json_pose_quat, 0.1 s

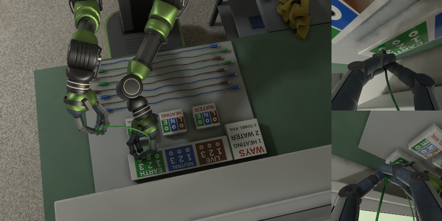R 687 -250 163, 58 20 -79, -56 80 -21, 0, tips 0 -8 145, 12 -2 142, -12 10 147. L 780 -136 72, 68 -26 -69, 57 77 28, 0, tips 0 4 142, 12 6 142, -12 -10 145. Base. Camera 899 -114 992, -27 9 -96, 20 98 4
{"right": {"position": [0.687, -0.250, 0.163], "rotation": [0.324, -0.313, 0.893, -0.004], "gripper": 0.000, "thumb": [0.000, -0.008, 0.145], "index": [0.012, -0.002, 0.142], "middle": [-0.012, 0.010, 0.147]}, "left": {"position": [0.780, -0.136, 0.072], "rotation": [0.395, 0.338, 0.854, 0.006], "gripper": 0.000, "thumb": [0.000, 0.004, 0.142], "index": [0.012, 0.006, 0.142], "middle": [-0.012, -0.010, 0.145]}, "base": [0.000, 0.000, 0.000]}

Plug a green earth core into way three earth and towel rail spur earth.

{"right": {"thumb": [0.000, 0.005, 0.139], "index": [0.012, -0.006, 0.140], "middle": [-0.012, -0.011, 0.135]}, "left": {"position": [0.778, -0.134, 0.065], "rotation": [0.389, 0.339, 0.856, 0.010], "thumb": [0.000, -0.026, 0.119], "index": [0.012, 0.023, 0.129], "middle": [-0.012, 0.019, 0.129]}}
